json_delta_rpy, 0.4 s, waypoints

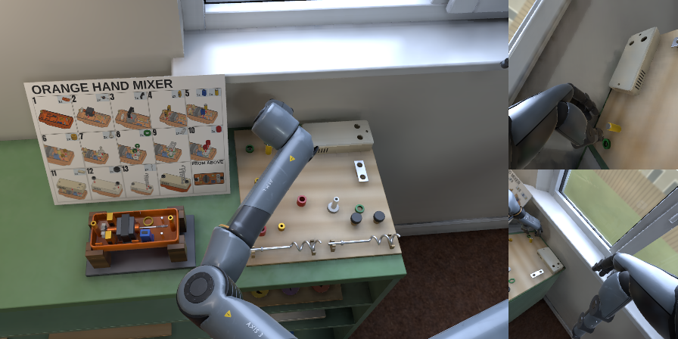R 421 -331 405, 0 0 -100, 100 0 0, 96, tips 17 -13 122, 29 106 123, 6 107 125, -18 107 121. L 699 35 95, 22 15 -96, -70 71 -5, 25, tips 17 -26 124, 25 -68 125, 6 -68 125, -13 -40 66. Camera 104 381 1011, 48 -24 -84, -41 -91 4

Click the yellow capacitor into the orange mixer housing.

{"right": {"position": {"x": -0.1, "y": 0.4, "z": 0.1}, "thumb": {"thumb_x": 0.0, "thumb_y": 0.1, "thumb_z": 0.0}, "index": {"index_x": 0.0, "index_y": -0.1, "index_z": 0.0}}, "left": {"position": {"x": -2.1, "y": 0.5, "z": -41.3}, "grip": 0.27, "thumb": {"thumb_x": 0.1, "thumb_y": 0.3, "thumb_z": 0.0}, "index": {"index_x": -0.2, "index_y": -0.1, "index_z": 0.2}, "middle": {"middle_x": 0.0, "middle_y": -0.2, "middle_z": 0.1}, "ring": {"ring_x": -0.2, "ring_y": 0.3, "ring_z": -0.2}}}
